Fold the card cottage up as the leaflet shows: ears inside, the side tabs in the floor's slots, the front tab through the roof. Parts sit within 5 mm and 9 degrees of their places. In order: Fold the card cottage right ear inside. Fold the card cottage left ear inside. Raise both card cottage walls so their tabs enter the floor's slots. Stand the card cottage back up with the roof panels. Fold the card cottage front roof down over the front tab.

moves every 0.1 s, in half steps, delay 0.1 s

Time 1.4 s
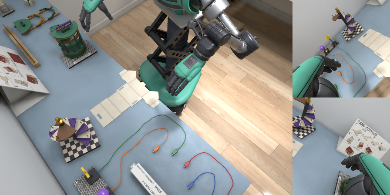C561 R444653432500600500415500447096t515488623i521606624m504606625r487607622l472604602e432624522 L527667361501600501586499552096t515512623i521394624m504394625r487393622l472396602e600673408

hold
B500503502
B501512507
L502500499 B502524514
B503535520
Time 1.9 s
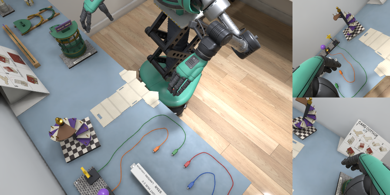C561 R446653428501600499416500446096t515488623i521606624m504606625r487607622l472604602e433624516 L531667358501600500585499553096t515512623i521394624m504394625r487393622l472396602e604673405

B504544525
B504551529
B504554532
B503554532
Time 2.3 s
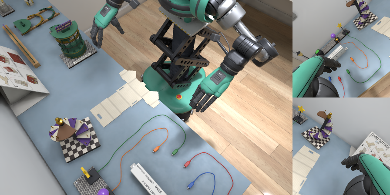C561 R463653401501600500421500439096t515488623i521606624m504606625r487607622l472604602e442624490 L553668339501600501580499560096t515512623i521394624m504394625r487393622l472396602e621673393

B503551530
B503546526
B503537522
R496498505 B502527516
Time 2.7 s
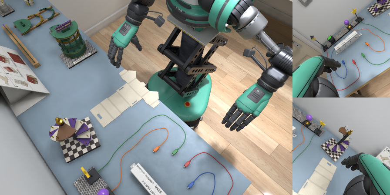C561 R482653379500600500425500433096t515488623i521606624m504606625r487607622l472604602e453624466 L576668323500600501575499566096t515512623i521394624m504394625r487393622l472396602e639673383

B501515509
hold
hold
hold
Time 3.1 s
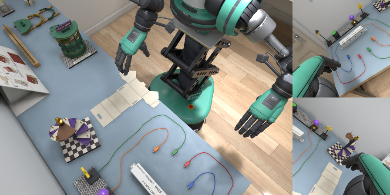C561 R485653375500600500426500432096t515488623i521606624m504606625r487607622l472604602e456624462 L580667321500600501574499567096t515512623i521394624m504394625r487393622l472396602e643673382

hold
hold
hold
hold
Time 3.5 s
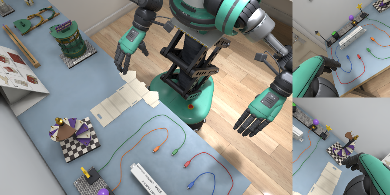C561 R485653375500600500427500432096t515488623i521606624m504606625r487607622l472604602e456624462 L580668321500600501574499567096t515512623i521394624m504394625r487393622l472396602e643673382

hold
hold
Lr500502500
Li501500500m501500500r500520501l501508504
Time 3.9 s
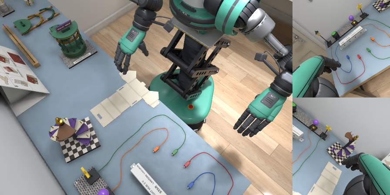C561 R485653375500600500426500432096t515488623i521606624m504606625r487607622l472604602e456624462 L580667321500600501574499567096t515512623i521394624m504394625r487394622l472396602e643673381

Li502500500r501552487l503537506
Lm502500500r502563457l507561486
Li502500500r502543447l507555457
Lr502515460l505528453
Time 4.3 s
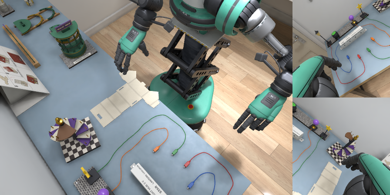C561 R485653375500600500426500432096t515488623i521606624m504606625r487607622l472604602e456624462 L580667321500600501574499567096t515512623i523394624m506394625r489459584l478457590e643673381

Lr501502486
Lr500500498l500499493
Lr500500498l500500498
Rr500499500 Lr500500498l500500498
Ri501500500m501500500r500480501l501492504 Lr500500498l500500498
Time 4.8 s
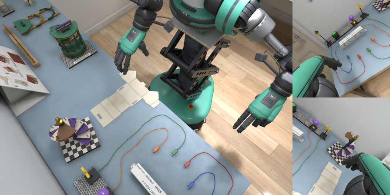C561 R485653375500600500426500432096t515488623i521606624m504606625r487606622l472604602e456624462 L580667321500600501574499567096t515512623i524395624m506394625r490460568l479461561e643673381

Ri502500500m502500500r501448487l503463506 Lr500500498
Rr502437457l507439486
Ri502500500r502457447l507445457
Rr502485459l505472453
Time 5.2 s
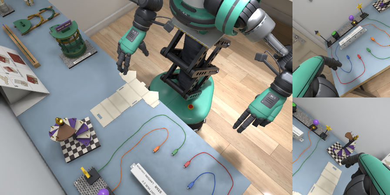C561 R485653375500600500426500432096t515488623i523605624m506606625r489541584l478543590e456624462 L580667321500600501574499567096t515512623i524395624m506394625r490460567l479461560e643673381

Rr501498486
Rr500500498l500500493
Rr500500498l500500498
R502498499499500498500r500500498l500500498
R503498498498498491500r500500498l500500498
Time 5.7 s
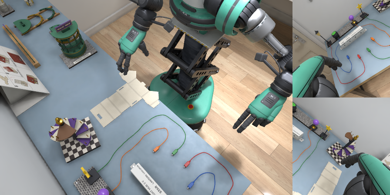C561 R485653375500600500426500432096t515488623i524605624m506606625r490540568l479538562e456624462 L580667321500600501574499567096t515512623i524395624m506394625r490460566l479461560e643673381

R506496495494496482500r500500498l500501499
R508492494491496472500
R511486492487496462500
R513476490482494453500e479526528
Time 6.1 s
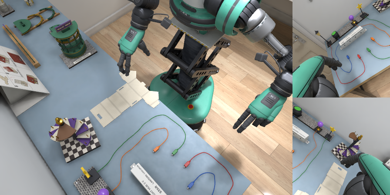C561 R487652374515599495429508430096t515488623i524605624m506606625r490540566l478539560e453628464 L580667321500600501574499567096t515512623i524395624m506394625r490460566l479461560e643673381

R512464489476494445500e475532537
R508448491471496439500e474534542
R512442493471496432500e475540544
R533444497472496426500e480538540
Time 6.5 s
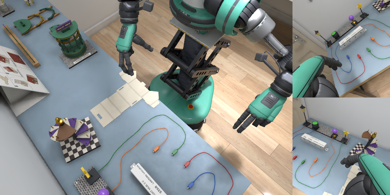C561 R491643371552583481437522425096t515488623i524605624m506606625r490540566l478539560e448634472 L580667321500600501574499567096t515512623i524395624m506394625r490460566l479461560e643673381

R564458502481494422500e486534531
R590466507489494416500e489528526
R597468512498496408500e491526522
R586460515505498401500e492526523
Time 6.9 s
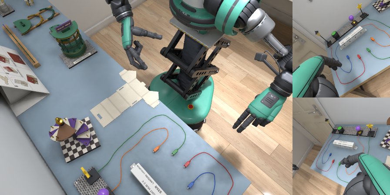C561 R506632372589539476459543420096t515488623i524605624m506606625r490540566l478539560e446640477 L580667321500600501574499567096t515512623i524395624m506394625r490460566l479461560e643673381

R566450515512502393500e494526522
R543446510520508387500e496526521
R514452502529514383500e495528524
R483462490538520378500e495528526
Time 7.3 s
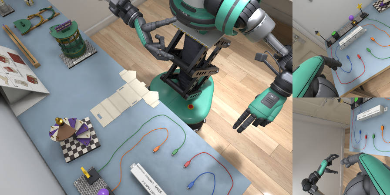C561 R518619374591470473500568426096t515488623i524605624m506606625r490540566l478539560e445645482 L580667321500600501574499567096t515512623i524395624m506394625r490460566l479461560e643673382

R454476482544524376500e497528525
R428484474550526374500e497528522
R408482472553524372500
R398488474552522370500
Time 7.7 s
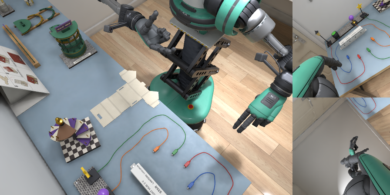C561 R505612369534426442552566446096t515488623i524605624m506606625r490540566l478539560e444650487 L580667321500600501574499567096t515512623i524395624m506394625r490460566l479461560e643673381

R398508477552520370500e503522510
R407538483553518372500
R418562492554518376500
R437582503556518382500
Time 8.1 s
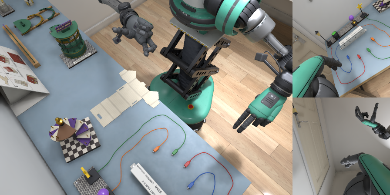C561 R482617363465456417587519454096t515488623i524605624m506606625r490540566l478539560e444654489 L580667321500600501574499567096t515512623i524395624m506394625r490460566l479461560e643673382

R457594513556516388500e503518510
R475602524558518394500e503522510
R480602540558520404500e504524515
R467598565556526422500e503528533
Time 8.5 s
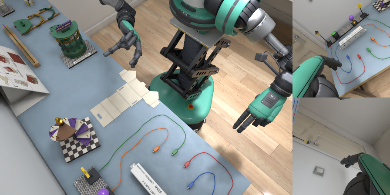C561 R473639366448529419577474441096t515488623i524605624m506606625r490540566l478539560e445658492 L580667321500600501574499567096t515512623i524395624m506394625r490460566l479461560e643673382

R445594589555530443500e506534551
R438586604553528460500e507534560
R448576610550522470500e509528558
R464568608546516475500e509524556
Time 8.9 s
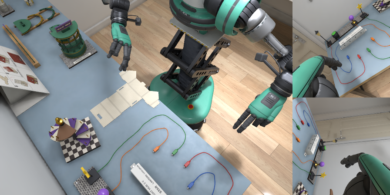C561 R462660386455573449552475419096t515488623i524605624m506606625r490540566l478539560e446664503 L580667321500600501574499567096t515512623i524395624m506394625r490460566l479461560e643673382

R476556601544510479500e509518548
R483546593540508483500e510512543
R490536583535506486500e509508536
R494528572527504489500e509506531
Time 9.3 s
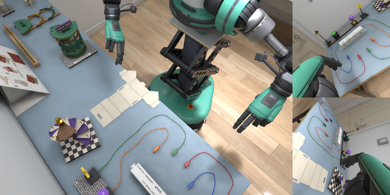C561 R458672407465590476543493410096t515488623i524605624m506606625r490540566l478539560e448667513 L580667321500600501574499567096t515512623i524395624m506394625r490460566l479461560e643673382

R497520560524500492500e507506522
R498514544518500494500e504504515
R499508526512500496500
R500506513
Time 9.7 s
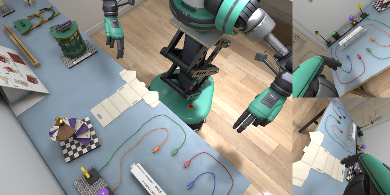C561 R458676419470595490543504410096t515488623i524605624m506606625r490540566l478539560e449668517 L580667321500600501574499567096t515512623i524395624m506394625r490460566l479461560e643673381

hold
R500498500
hold
hold
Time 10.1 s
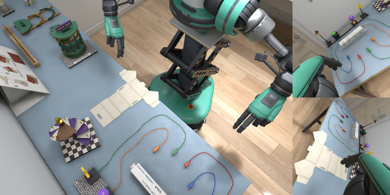C561 R458676420470595491543505410096t515488623i524605624m506606625r490540566l478539560e449668517 L580667321500600501574499567096t515512623i524395624m506394625r490460566l479461560e643673381

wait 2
L497500500
L488504501500504500500
L478508504500510500500e490506493
L465512507500514503500e486510491
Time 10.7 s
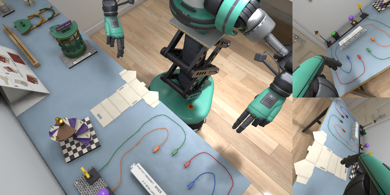C561 R458676420470595491543505410096t515488623i524605624m506606625r490540566l478539560e449668517 L579668321501600501575499566096t515512623i524395624m506394625r490460566l479461560e642673381

L452514509500518503500e479514486
L440518513500524503500e474516482
L429516516498528504500e468516477
L418518522496532505500e465516477
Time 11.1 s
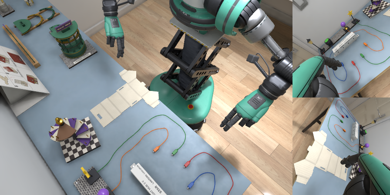C561 R458676420470595491543505410096t515488623i524605624m506606625r490540566l478539560e449668517 L568671323499600501584501554096t515512623i524395624m506394625r490460566l479461560e637676377

L411516528495536504500e459516473
L404514535492540503500e454514469
L399512542492542503500e453510468
L396510548491544504500e450508467
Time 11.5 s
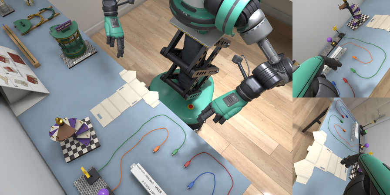C561 R458676420470595491543505410096t515488623i524605624m506606625r490540566l478539560e449668517 L549675329497600497595504530096t515512623i524395624m506394625r490460566l479461560e628678371

L397504553488544504500e447504467
L400504560487546502500e446502468
L405502564487546502500
L414504565487544502500
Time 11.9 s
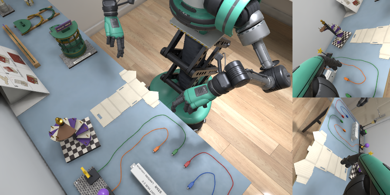C561 R458676420470595491543505410096t515488623i524605624m506606625r490540566l478539560e449668517 L528676340494599491600506498096t515512623i524395624m506394625r490460566l479461560e617678363

L422504566484542502500e454490472
L432504566483542500500e458486474
L441506562484538499500e460482477
L449506556486534498500e464480479
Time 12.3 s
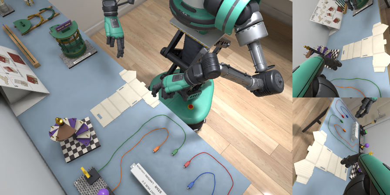C561 R458676420470595491543505410096t515488623i524605624m506606625r490540566l478539560e449668517 L513677353490598482595503468096t515512623i524395624m506394625r490460566l479461560e608675358

L460508550487530500500e471480482
L470508543489526498500e476482485
L477508535489522498500e480484487
L481504527492518499500e483486490
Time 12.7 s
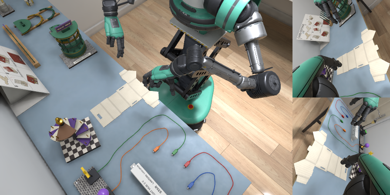C561 R458676420470595491543505410096t515488623i524605624m506606625r490540566l478539560e449668517 L505679363488596475586498449096t515512623i524395624m506394625r490460566l479461560e602671354

L487506520494512499500e490490493
L494502512497508500500e495492496
hold
hold
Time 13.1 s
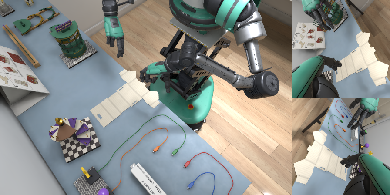C561 R458676420470595491543505410096t515488623i524605624m506606625r490540566l478539560e449668517 L503679366486595472582495443096t515512623i524395624m506394625r490460566l479461560e601669353

L500500500500500500500
hold
R500500500t500501500i500497501m500499500 Lt500499500i500503501m500501500
R499506496500500503500t500506501i500490501m500493500 L494506499498500501500t500494501i500510501m500507500
R496516488498500507500t500512501i500485501m500488500 L487516500495500504500t500489501i500515501m500512500
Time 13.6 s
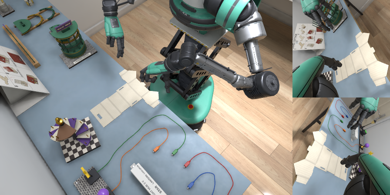C561 R458677419469595491543505410096t515489623i524602625m506604625r490540566l478539560e449668517 L502680366486595471582495442096t515511623i524398625m506396625r490460566l479461560e601669354

R494536479496500508500t500515501i500488500m500488500 L478536497492500506500t500486501i500512500m500512500
R490556470494498509500t500513500i500490500m500488500 L469554496492500506500t500487500i500510500m500512500
R490576467496498511500t500512500i500489500m500488500 L465572494492500506500t500488500i500511500m500512500
R491586469496500511500t500513500i500489500m500488500 L466584495492502506500t500487500i500512500m500512500
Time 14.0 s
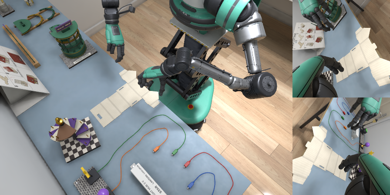C561 R456687414464592488543505410066t515506624i524586626m506589625r490540566l478539560e451672517 L496690365483593467582495443066t515494624i524414626m506411625r490460566l479461560e600673355

R495598476496500508500t500513500i500489500m500488500 L475598497490502507500t500487500i500511500m500512500
R495608484496498508500t500511500i500488500m500488500 L482608499490500507500t500489500i500512500m500512500
R498598491494498509500t500509500i500493500m500488500 L488598501490500507500t500490500i500506500m500512500
R502574496494498509500t500508500i500494500m501495500 L494574502492500506500t500492500i500506500m500505500
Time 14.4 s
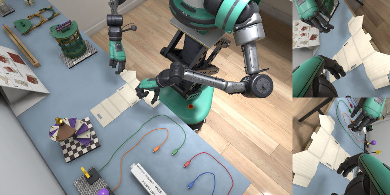C561 R454708409458590486543505410037t515520624i524572626m506574625r490540566l478539560e456679519 L492711365479590461582495443038t515480624i524428626m506427625r490460566l479461560e602680360

R502544499496500508500t500502500i500497500m501495500 L500542500494500505500t500498500i500503500m500505500
Rt500503500m500497500 L502518499t500497500
Rt500503499i500496499m500496499l500500499 Lt500497499i500503499m500504499r500500499l500500499
Rt499500500i500499500m500499500 Lt499500500i500501500m500501500
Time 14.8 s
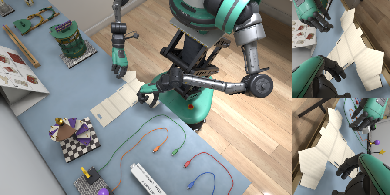C561 R454713409455588484543505410029t515525624i524568625m506568625r490540566l478539560e457681520 L492716364477588459582495443029t515476624i524432625m506431625r490460566l479461560e604682361

Rt500501500 Lt500499500
R497512500l501500500 L498510501
R494528499 L497526500l500500501
R494536499 L496536498
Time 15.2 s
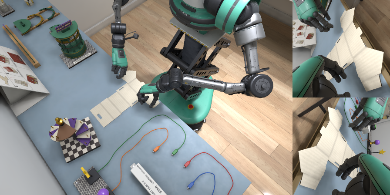C561 R454716409455588484543505410028t515525624i524568626m507568625r490540566l479539559e458681520 L492719364477588459582495443028t515475624i524432626m506432625r490460566l478461559e604683362

R494532499 L498532497
R497526500 L500526500
R501520502 L501520502
R508512507 L508512507
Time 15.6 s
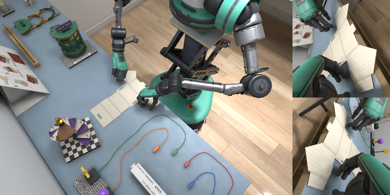C561 R453722409455588484543505410028t515525624i524568626m507568625r490540566l479539559e459683521 L491724364476588459582495443027t515475624i523433625m506432625r490460566l478461560e604684363

R515504514 L517510512
R519502518502500496500 L524510519502500496500i501498500
R523502520504500492500i500501500 L530508523507498492500
R521502522506498491500 L531508524510496490500
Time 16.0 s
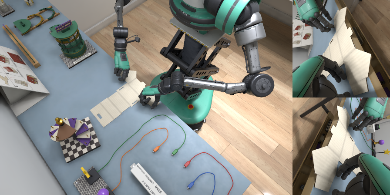C561 R457722412457589485543505410027t515525624i523567625m507568625r490540566l479539559e459682524 L495724367477589460582495443027t515475624i523433625m506432625r490460566l478461560e607683363

R521502522507498490500 L529508525511496492500i502497501
R516502518507496490500 L525508523511496492500
R514500515506496488500i501501500 L522508519510496490500i502496501
R507500510506498491500 L514508512507498492500i503496501
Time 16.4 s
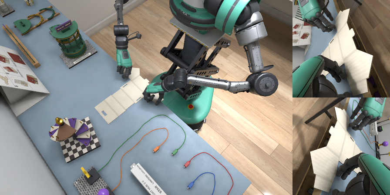C561 R460722416464593487545505411028t515525624i523568625m507568625r490540566l479539559e459680526 L500724372482592466584496446027t515475624i523433625m506432625r490460566l478461560e610682364

Ri501502500 L509508506504500495500
Ri501501500 Li503496501
R500500500500500500500
hold
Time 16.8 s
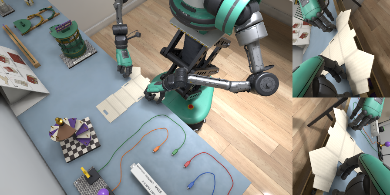C561 R461722416466593488545505411028t515526624i524568625m507568625r490540566l479539559e459680526 L500724373483593468584496446028t515475624i524433625m506432625r490460566l478461560e610682363

Li502495502
R497490502494502492500 L506498498508500501500
R495474506484504482500 L510482493520498510500
R490474517476504475500 L517478490526496518500i501496501
R491488532475506474500 L527482489528496521500i499502499
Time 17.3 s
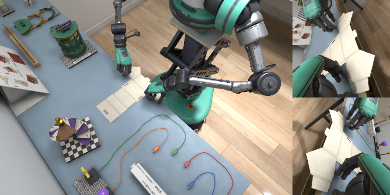C561 R460719417474595482544495410028t515526624i524569625m507568625r490540566l479539559e459676532 L501722372479595476584505447030t515475624i526428627m506432625r490460566l478461560e615679363

R496504541475506474500i499499500 L538496497530496523500i498503499
R509510541475506474500 L544502505530496523500i498503499
R514514535475506474500 L537512509528496521500
R513518528475506474500 L528518507530496520500
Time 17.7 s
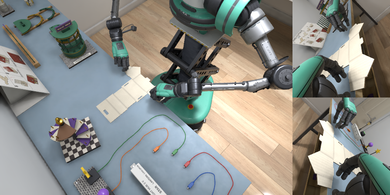C561 R462720424491594466537472412028t515526624i524568625m507568625r490540566l479539559e462666544 L509721373465593494583529453029t515475624i524431626m506432625r490460566l478461560e628669365

R506524515475506474500 L515524504530496520500
R501528502475506474500 L503526500530496520500
R506524491475506474500 L492524506528496521500
R512516483477506472500 L487520512530494523500
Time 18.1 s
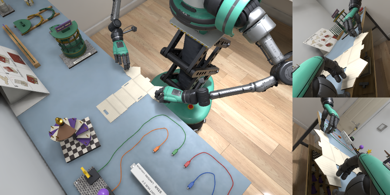C561 R463724426505587450526451417028t515526624i523568625m507568625r490540566l479539559e468672548 L510726374452587512579549464028t515475624i524431626m506432625r490460566l478461560e631677372

R514504482492504483500 L488516514520496517500
R509494486518500497500 L493514508
R502488489536498508500 L498510501
R498488491540500510500 L500508500502500499500
